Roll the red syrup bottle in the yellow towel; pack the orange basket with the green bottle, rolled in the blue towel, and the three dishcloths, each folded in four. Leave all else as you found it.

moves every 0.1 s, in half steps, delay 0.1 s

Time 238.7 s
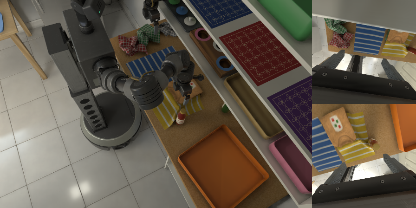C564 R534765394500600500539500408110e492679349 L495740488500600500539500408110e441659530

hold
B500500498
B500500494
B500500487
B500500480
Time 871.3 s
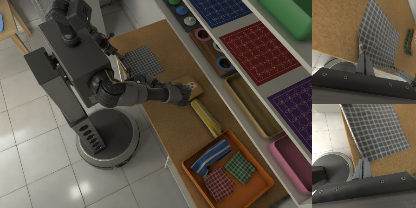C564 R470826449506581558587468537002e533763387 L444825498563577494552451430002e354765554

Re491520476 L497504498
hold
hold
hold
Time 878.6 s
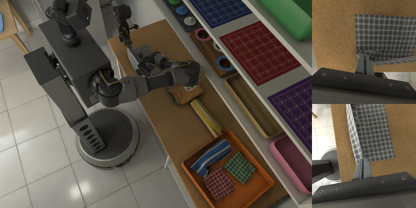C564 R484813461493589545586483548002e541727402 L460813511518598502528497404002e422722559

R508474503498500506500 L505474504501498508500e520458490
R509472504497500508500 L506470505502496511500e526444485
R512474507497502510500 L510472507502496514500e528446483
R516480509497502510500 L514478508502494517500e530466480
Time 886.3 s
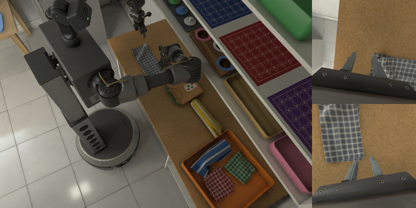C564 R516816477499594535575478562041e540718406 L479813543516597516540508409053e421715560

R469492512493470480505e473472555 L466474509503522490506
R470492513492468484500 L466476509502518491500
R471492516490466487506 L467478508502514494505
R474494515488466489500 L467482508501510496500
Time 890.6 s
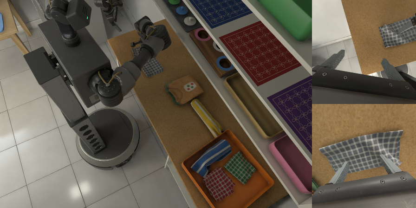C564 R487821498501600501453499588091e506718448 L444794546542590509498511401110e365711570

R500538500
R498532499e497534498
R500522500e500532497
R500512500e501518496
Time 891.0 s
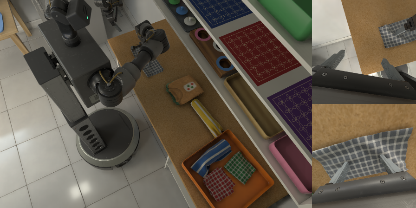C564 R487829498501600501453499588091e504727448 L444794546542590509498511401110e365711570

Re500508500
R500500500500500500497
R498500499500500500496
R500498500500500500509 L500498500
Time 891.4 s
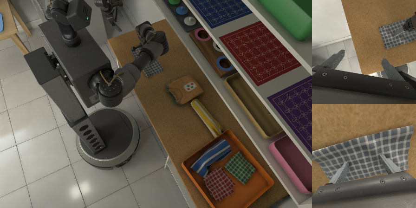C564 R487829498501600501453499588091e504729448 L444795546542590509498511401110e365711570

hold
hold
hold
hold
hold
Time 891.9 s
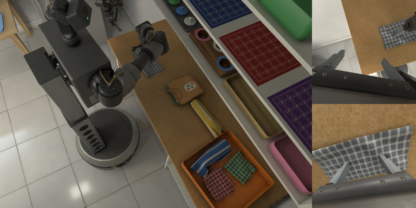C564 R487829498501600501453499588090e504728448 L444794546542590509498511401110e365711570

hold
R501502498
R501506498
R501510498500500497500
R500510500
R500512500
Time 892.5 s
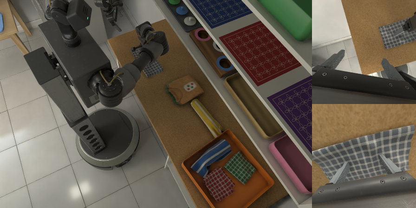C564 R487830498502600501453500588090e504729448 L444794546542590509498511401110e365711570

hold
R500510500500500500492
hold
hold
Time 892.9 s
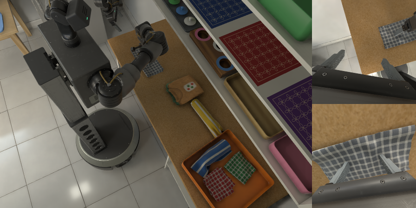C564 R487830498503600501453500588090e504729448 L444794546542590509498511401110e365711570

hold
hold
hold
R501510498500500500492
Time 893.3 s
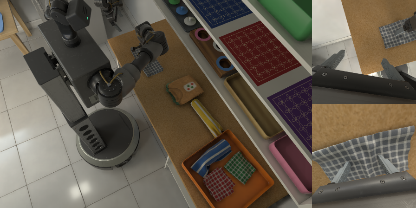C564 R487830498503600502453500588083e504729448 L444794546542590509498511401110e365711570

hold
hold
hold
R500510500500500500490
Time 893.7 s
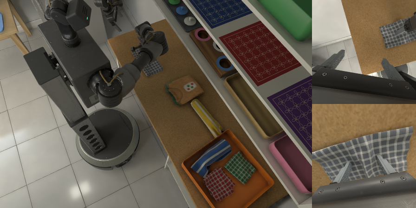C564 R487830498503600502453500588075e504729448 L444794546542590509498511401110e365711570

hold
hold
hold
R501510498500500500492
hold
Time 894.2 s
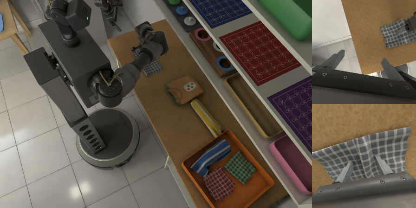C564 R487830498503600501453500588066e504729448 L444794546542590509498511401110e365711570

hold
hold
R503510500500500500492
hold
hold
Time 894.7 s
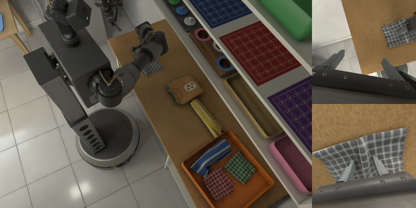C564 R487830498503600501453500588051e504729448 L444794546542590509498511401110e365711570

hold
R502510501500500500490
hold
hold
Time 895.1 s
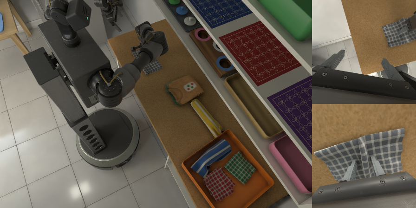C564 R487830498502600501453500588042e504729448 L444794546542590509498511401110e365711570

hold
R501510498500500500492
hold
hold
hold
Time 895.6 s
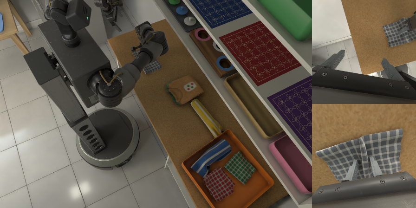C564 R487830498502600501453500588035e504729448 L444794546542590509498511401110e365711570

R500510500500500500493
hold
R502510501
hold
R503510500500498500492
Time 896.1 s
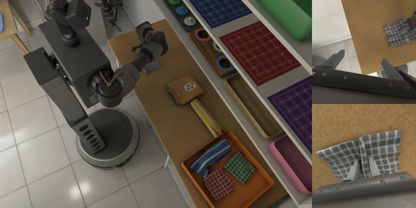C564 R488830498502600501453500588028e504729448 L444794546542590509498511401110e365711570

hold
hold
hold
R501510498501500498492
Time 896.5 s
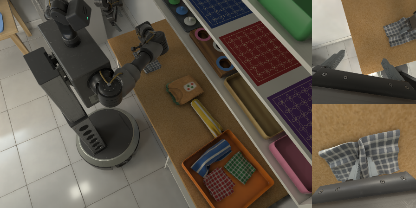C564 R488830498502600501452500588021e504729448 L444794546542590509498511401110e365711570

hold
hold
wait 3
R501510498500500500493
R501510498500500500493
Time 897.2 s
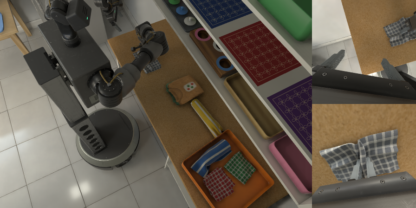C564 R488830498503600502453500588014e504729448 L444794546542590509498511401110e365711570

R500510500500500500493
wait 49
R501508498
hold
hold
hold
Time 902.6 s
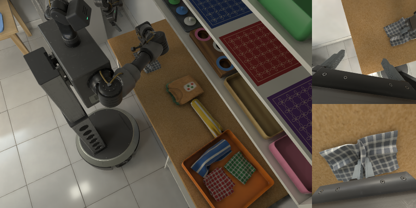C564 R488830498503600502452500588008e504729448 L444794546542590509498511401110e365711570

R501500498
R500488500
R500472500
R498458499
R497446498
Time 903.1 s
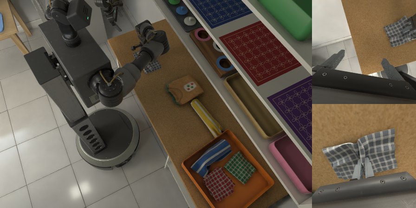C564 R488826498503600502453500588008e505727448 L444794546542590509498511401110e365711570

R494440498
R494438495
R492438494
R493436490499498502500
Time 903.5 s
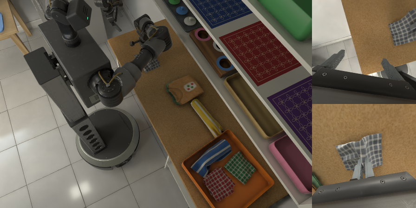C564 R486813497503600502453500588008e508717446 L444794546542590509498511401110e365711570

R491434486499496502500
R489438482498496499500
R493446480498496499500
R502456477500496500500
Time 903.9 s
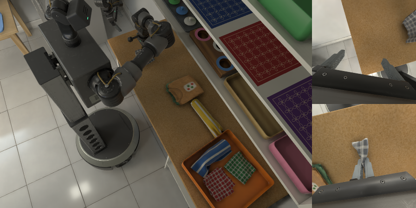C564 R485802495503600502451500587008e510710445 L444794546542590509498511401110e365711570

R512466471501496498500
R522474461501496498500e526462472
R526474452501494498500e524448468
R531476443501494498500e535452456
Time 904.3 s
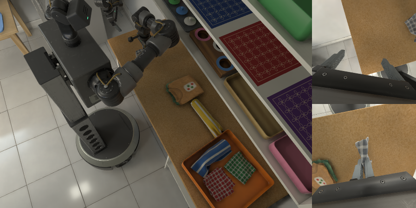C564 R488794487504600503447500585008e515700438 L444794546542590509498511401110e365711570

R531480438501494498500
R535484441500494497500
R537488445500494497500
R536490449
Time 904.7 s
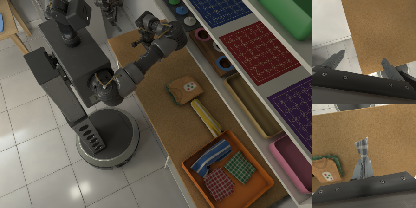C564 R495791475506600504444500583008e523695429 L444794546542590509498511401110e365711570

R536490452500496500500
R538492453500496500500
R542492454500496497500
R540496457500496497500
